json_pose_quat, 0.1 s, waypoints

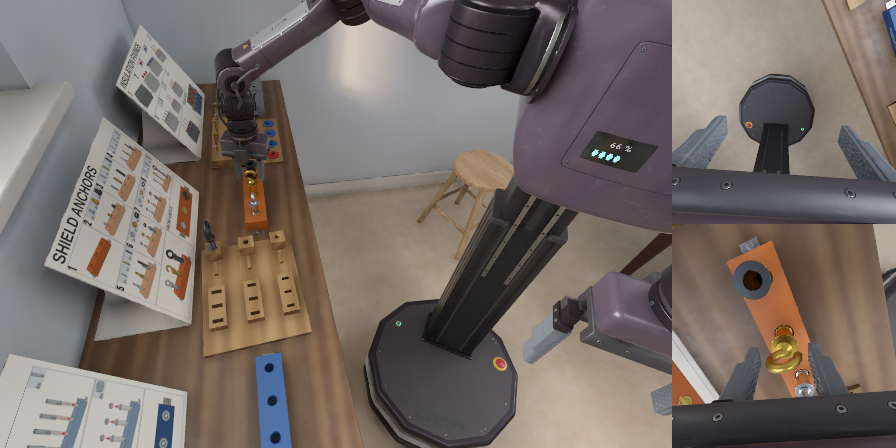R 2 -691 104, 0 0 -100, -31 95 0, 46. L 375 -19 385, 0 0 -100, 0 -100 0, 110. Base. Camera 593 -226 730, -63 -22 -75, -39 92 5
{"right": {"position": [0.002, -0.691, 0.104], "rotation": [0.000, -0.157, 0.988, 0.000], "gripper": 0.046}, "left": {"position": [0.375, -0.019, 0.385], "rotation": [0.001, -1.000, 0.000, 0.001], "gripper": 0.110}, "base": [0.000, 0.000, 0.000]}

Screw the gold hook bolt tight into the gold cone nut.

{"right": {"position": [0.001, -0.691, 0.104], "rotation": [0.000, -0.403, 0.915, 0.001]}, "left": {"position": [0.375, -0.019, 0.384]}, "base": [0.000, 0.000, 0.001]}
